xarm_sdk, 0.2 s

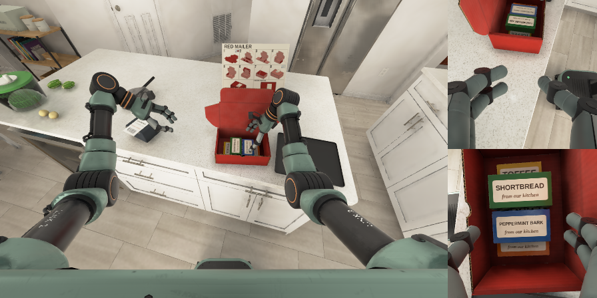R 631 -123 101, 2 41 -91, 100 -6 0, 105, tips 0 -62 145, 12 60 147, -12 60 146. L 613 212 212, 4 -71 -71, -100 -4 -2, 37, tips 0 28 145, 12 -26 147, -12 -26 146. Base. Head 0 52. Camera 131 1 668, 61 0 -79, 0 -100 0
right.set_servo_cartesian([631.4, -123.2, 101.1, -179.7, -23.9, 86.2])
right.set_gripper_position(706)
right.move_thumb(0.0, -61.6, 145.4)
right.move_index(11.5, 60.3, 146.6)
right.move_middle(-11.5, 60.2, 146.4)
left.set_servo_cartesian([613.2, 211.9, 211.5, -178.5, -45.0, -89.0])
left.set_gripper_position(246)
left.move_thumb(0.0, 27.8, 145.3)
left.move_index(11.5, -26.0, 146.6)
left.move_middle(-11.5, -25.7, 146.5)
base.move(0.0, 0.0, 0.0)
head.move(-0.1, 51.9)

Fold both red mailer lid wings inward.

right.set_servo_cartesian([608.1, -145.9, 142.6, -181.6, -30.4, 89.0])
right.set_gripper_position(580)
right.move_thumb(0.0, -48.6, 145.4)
right.move_index(11.5, 48.3, 146.6)
right.move_middle(-11.5, 47.2, 146.4)
left.set_servo_cartesian([617.8, 208.3, 217.0, -178.6, -45.0, -89.5])
left.set_gripper_position(247)
left.move_thumb(0.0, 28.0, 145.3)
left.move_index(11.5, -25.8, 146.5)
left.move_middle(-11.5, -26.0, 146.5)
base.move(0.0, -0.1, 0.0)
